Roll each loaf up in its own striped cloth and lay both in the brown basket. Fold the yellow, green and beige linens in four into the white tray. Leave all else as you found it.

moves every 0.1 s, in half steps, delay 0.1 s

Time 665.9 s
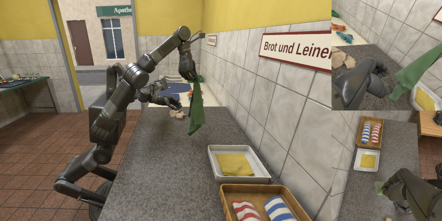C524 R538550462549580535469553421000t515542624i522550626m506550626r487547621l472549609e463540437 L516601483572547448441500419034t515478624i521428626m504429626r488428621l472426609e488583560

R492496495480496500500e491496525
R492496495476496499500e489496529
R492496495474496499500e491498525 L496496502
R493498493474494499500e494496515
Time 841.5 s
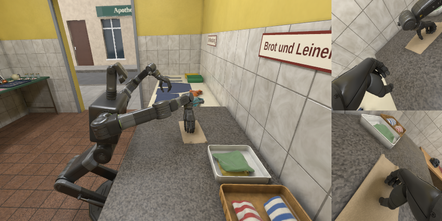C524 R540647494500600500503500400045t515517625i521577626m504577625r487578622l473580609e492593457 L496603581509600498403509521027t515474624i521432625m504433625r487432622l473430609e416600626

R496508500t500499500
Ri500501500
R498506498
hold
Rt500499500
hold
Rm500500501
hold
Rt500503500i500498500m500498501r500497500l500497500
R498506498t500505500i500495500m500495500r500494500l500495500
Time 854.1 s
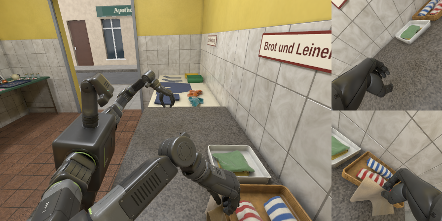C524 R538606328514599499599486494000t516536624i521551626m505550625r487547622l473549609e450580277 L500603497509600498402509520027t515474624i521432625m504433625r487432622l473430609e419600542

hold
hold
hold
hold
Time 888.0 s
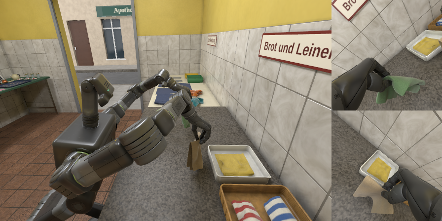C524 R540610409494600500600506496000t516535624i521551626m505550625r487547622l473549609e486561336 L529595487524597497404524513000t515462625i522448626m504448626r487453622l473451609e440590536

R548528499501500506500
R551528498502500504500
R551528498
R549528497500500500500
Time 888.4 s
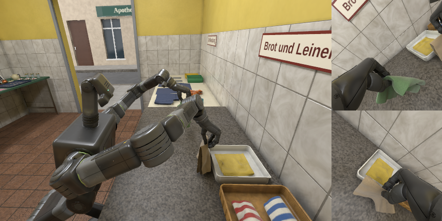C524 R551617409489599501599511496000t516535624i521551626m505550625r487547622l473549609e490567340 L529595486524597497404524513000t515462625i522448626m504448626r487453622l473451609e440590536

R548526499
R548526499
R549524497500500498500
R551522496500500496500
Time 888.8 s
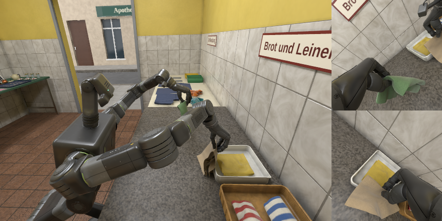C524 R561623409490599500599510497000t516535624i521551626m505550625r487547622l473549609e494573346 L529595487524597497404524513000t515462625i522448626m504448626r487453622l473451609e440590536

R551518496499500490500
R551518498500500486500
R551516498500500486500
R553514498500500486500
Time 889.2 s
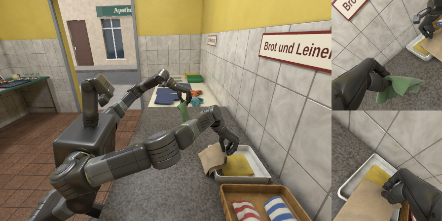C524 R573627409497600500600503497000t516536624i521551626m505550625r487547622l473549609e496579351 L529595486524597497404524513000t515462625i522448626m504448626r487453622l473451609e440590536

R551514498500500486500
R551516498500500486500
R547516497502500486500
R541514496502500486500
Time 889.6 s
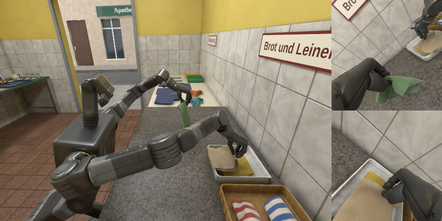C524 R585631409507600500600493497000t516536624i521551626m505550625r487547622l473549609e497584356 L529595487524597497404524513000t515462625i522448626m504448626r487453622l473451609e440590536

R530510497499500490500
R520506498499500492500
R508502499
Re504512504
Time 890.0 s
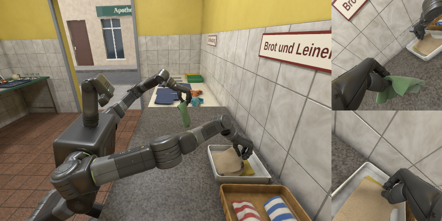C524 R590633409512599499599488497000t516536624i521551626m505550625r487547622l473549609e498588360 L529595487524597497404524513000t515462625i522448626m504448626r487453622l473451609e440590536

hold
hold
hold
R500502498
R504506498
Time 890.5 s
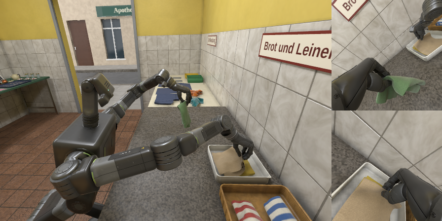C524 R590633409512599499599488497000t516536624i521551626m505550625r487547622l473549609e498589360 L529595486524597497404524513000t515462625i522448626m504448626r487453622l473451609e440590536

R508512497500500498500e503522512
R510514497e502528514
R511518495500502498500e502528516
R510516497e498526520
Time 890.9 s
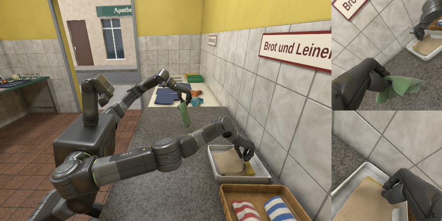C524 R593637409513599499599487496000t516536624i521551626m505550625r487547622l473549609e498593362 L529595487524597497404524513000t515462625i522448626m504448626r487453622l473451609e440590536

R508518497500500496500e502524514
R508516497e501522512
R505514494
R502510496500500498500
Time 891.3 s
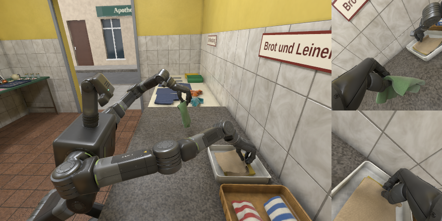C524 R595641409515599499599485496000t516536624i521551626m505550625r487547622l473549609e499598364 L529595486524597497404524513000t515462625i522448626m504448626r487453622l473451609e440590536

R500502498
hold
hold
hold
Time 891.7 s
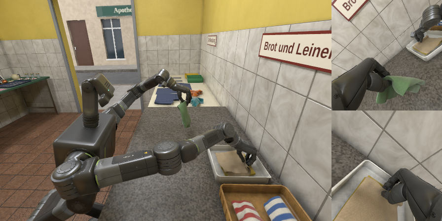C524 R596642409515599499599485496000t516536624i521551626m505550625r487547622l473549609e499598364 L529595486524597497404524513000t515462625i522448626m504448626r487453622l473451609e440590536

hold
hold
R496498498
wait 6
Rt503532485i498481491m500492495r500502500l499502500
Rt501516494i499495497m499502499r500508500l498508501
Rt499498499i500511500m499512500r499517500l499515501
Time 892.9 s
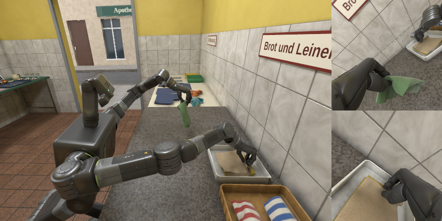C524 R596642409515599499599485496000t516536624i521551626m505551625r487548622l472550609e499598364 L529595486524597497404524513000t515462625i522448626m504448626r487453622l473451609e440590536

Rt499490500i500515500m499515500r500518500l500516500
Rt499487501i500517500m500515500r501512500
Rt500490501i500509500m500508500r501506500l501506499
Rt500497500i500502499m500502500l501504499
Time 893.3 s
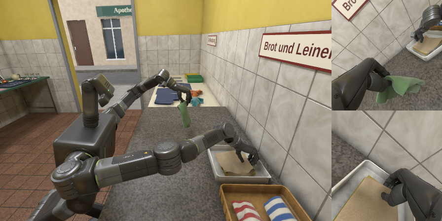C524 R596642409515599499599485496025t515527624i521567626m504567625r487566622l472567610e499598364 L529595486524597497404524513000t515462625i522448626m504448626r487453622l473451609e440590536

Ri500499500
Ri500499500l500502500
hold
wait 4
R506496497500500496500
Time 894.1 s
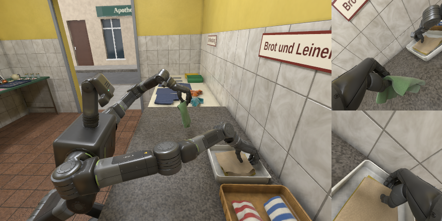C524 R596642409515599499599485496026t515526624i521567625m504567625r487568622l472570609e499598364 L529595486524597497404524513000t515462625i522448626m504448626r487453622l473451609e440590536

R514492498501500492500
R512480497499498490500
R508466497499498490500
R502454496499500492500
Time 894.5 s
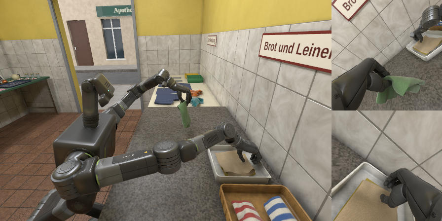C524 R599639409521598499598479497026t515526624i521567625m504567625r487568622l472570609e498598365 L529595487524597497404524513000t515462625i522448626m504448626r487453622l473451609e440590536

R496450496501500494500
R489450495
R485452492e500482482
R479454494e502482480
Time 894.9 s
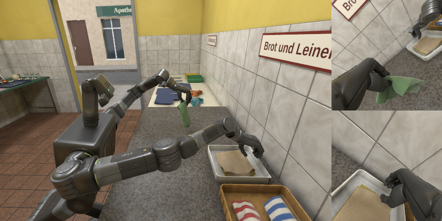C524 R599629408524597499597476497026t515526624i521567625m504567625r487568622l472570609e498592362 L529595486524597497404524513000t515462625i522448626m504448626r487453622l473451609e440590536

R475458491e501480472
R471458491
R469460491500498500500
R465462488
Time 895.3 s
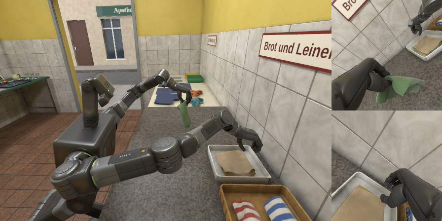C524 R594621407524597500597476497026t515526624i521567625m504567625r487568622l472570609e498587354 L529595486524597497404524513000t515462625i522448626m504448626r487453622l473451609e440590536

R463466488500496500500
R463468488500496500500
R461472488500496500500
R457474485
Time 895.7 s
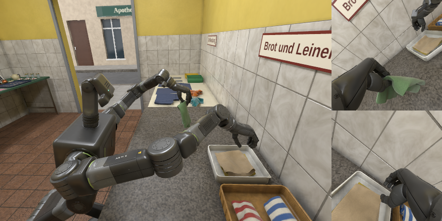C524 R586614405525597500597475500026t515526624i521567625m504567625r487568622l472570609e497582345 L529595486524597497404524513000t515462625i522448626m504448626r487453622l473451609e440590536

R455476485500496502500
R455478485
R457482487
R459486487500498500500
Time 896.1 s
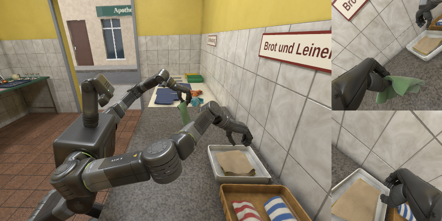C524 R578610402524597500597476502026t515526624i521567625m504567625r487568622l472570609e495579336 L529595486524597497404524513000t515462625i522448626m504448626r487453622l473451609e440590536

R461488488500496500500
R469492489
R479494494
R488496497
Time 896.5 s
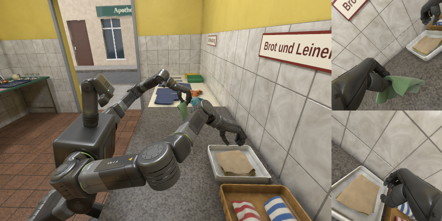C524 R571608400525597501597475503026t515526624i521567625m504567625r487568622l472570609e493577331 L529595486524597497404524513000t515462625i522448626m504448626r487453622l473451609e440590536

hold
hold
hold
B500502500
B500509500
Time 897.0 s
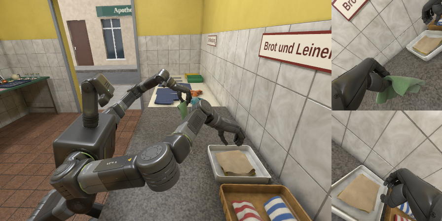C524 R570608400524597501597476503026t515526624i521567625m504567625r487568622l472570609e493577331 L529595487524597497404524513000t515462625i522448626m504448626r487453622l473451609e440590536

B500518500
B500528500
B500536500
B500544500
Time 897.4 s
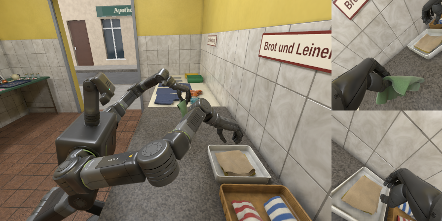C524 R570608408524597501597476503026t515526624i521567625m504567625r487568622l472570609e493577342 L529595495524597498404524513000t515462625i522448626m504448626r487453622l473451609e440590547

B500550500
B500554500
B500558501
B500560501
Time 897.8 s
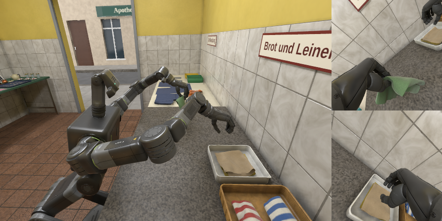C524 R569608431524597501597476503026t515526624i521567625m504567625r487568622l472570609e492577366 L528595518524597497404524513000t515462625i522448626m504448626r487453622l473451609e439590571

B500561500
B500559500
B500557500
B500553500
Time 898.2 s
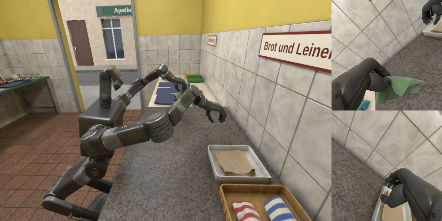C524 R568608459524597500597476504026t515526624i521567625m504567625r487568622l472570609e491577392 L527596545524597497404524513000t515462625i522448626m504448626r487453622l473451609e438590597

B500548500
B500540500
R497498494 B500533500
B500525500
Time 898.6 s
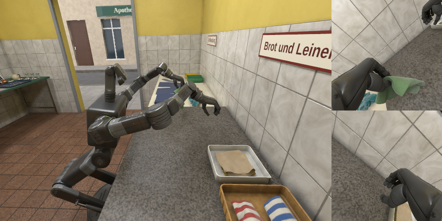C524 R567608478524597500597476504026t515526624i521567625m504567625r487568622l472570609e490577410 L526596565524597497404524513000t515462625i522448626m504448626r487453622l473451609e437589615

B500515500
B500506500
hold
hold
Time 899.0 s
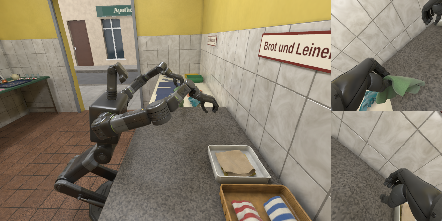C524 R566608484524597500597476504026t515526624i521567625m504567625r487568622l472570609e490577413 L526595570524597497404524513000t515462625i522448626m504448626r487453622l473451609e437589619

hold
hold
hold
hold
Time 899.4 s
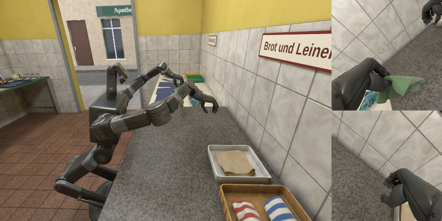C524 R567608483524597500597476504026t515526624i521567625m504567625r487568622l472570609e490577414 L526595570524597497404524513000t515462625i522448626m504448626r487453622l473451609e437590619

hold
hold
hold
hold
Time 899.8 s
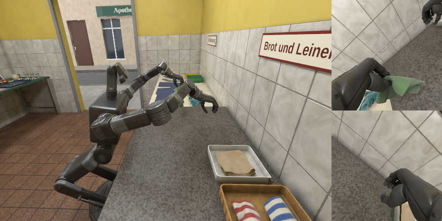C524 R567608483524597501597476504026t515526624i521567625m504567625r487568622l472570609e490577414 L526595570524597497404524513000t515462625i522448626m504448626r487453622l473451609e437590619

hold
hold
hold
hold
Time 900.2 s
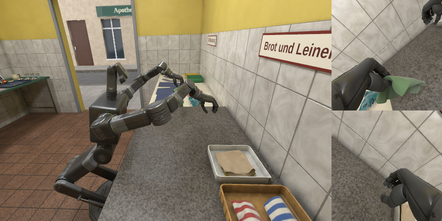C524 R566608483524597501597476504026t515526624i521567625m504567625r487568622l472570609e490577414 L526595570524597497404524513000t515462625i522448626m504448626r487453622l473451609e437590619

hold
hold
hold
hold
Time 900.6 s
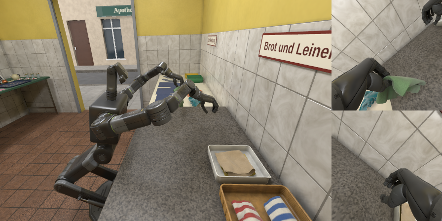C524 R566608483524597501597476504026t515526624i521567625m504567625r487568622l472570609e490577414 L526595570524597497404524513000t515462625i522448626m504448626r487453622l473451609e437590619

hold
hold
hold
hold
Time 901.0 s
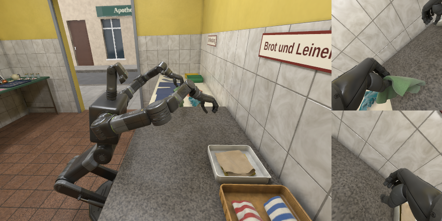C524 R566608483524597501597476504026t515526624i521567625m504567625r487568622l472570609e490577414 L526595570524597497404524513000t515462625i522448626m504448626r487453622l473451609e437590619

hold
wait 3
R487498487504498498500t500498500i500502500m500502500r500502500l500502500 L503494490500494502500
R475498475508498497500 L508490483500486502500
R460498459515498496500 L513484471500476502500
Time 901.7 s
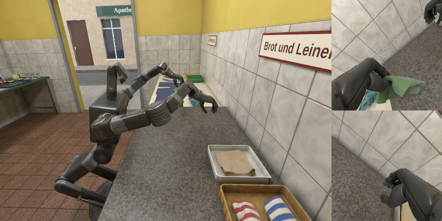C524 R564608481525597503597475504029t515525624i521569625m504569625r487569622l472572609e489577409 L527595569523597498403523508000t515462625i522448626m504448626r487453622l473451609e439588618

R451498452517496496500 L516482466500470502500
R445500450519494494500 L518482462500470504500
R445502456521494494500 L518484464500470504500
R444504460521494494500 L518484464500468504500
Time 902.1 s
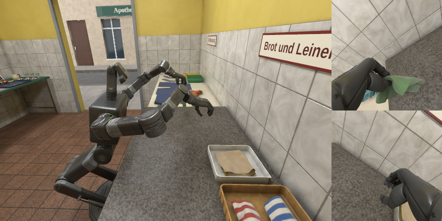C524 R554608472529594518595470503030t515524624i521569626m504569625r487570622l472572609e482581391 L531592562520598502403520487000t515462625i522448626m504448626r487453622l473451609e449581611

R446504464521494494500 L516484462500468504500
R447504468523494494500 L514486461500470504500
R450504474523494494500 L514486461500470504500e542460446
R450506480521492496500 L515488459499470506500
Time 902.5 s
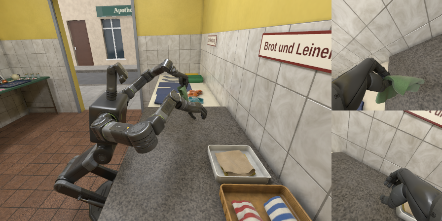C524 R543609466532588534594465502030t515524624i521569626m504569625r487570622l472572609e473588377 L535589554516599506408517464000t515462625i522448626m504448626r487453622l473451609e459574601

R451506485521494496500 L513488459500470504500
R455506489523496496500 L510492461500470504500
R458506495523496494500 L510492461498468504500
R460510502523498496500 L511492459498468502500e525464436
